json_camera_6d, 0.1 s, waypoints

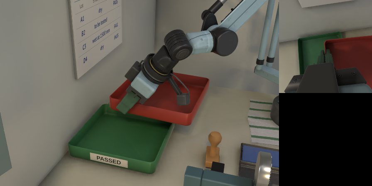R -36 30 783, -53 59 60, 33 -51 79, 7. Camera 1374, 1 -89 -45
{"arm": {"position": [-0.036, 0.030, 0.783], "rotation": [-0.780, -0.621, -0.076, 0.329, -0.510, 0.795], "gripper": 0.007}}

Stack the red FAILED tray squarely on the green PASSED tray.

{"arm": {"position": [-0.071, 0.050, 0.746], "rotation": [-0.790, -0.603, -0.113, 0.279, -0.518, 0.809], "gripper": 0.000}}
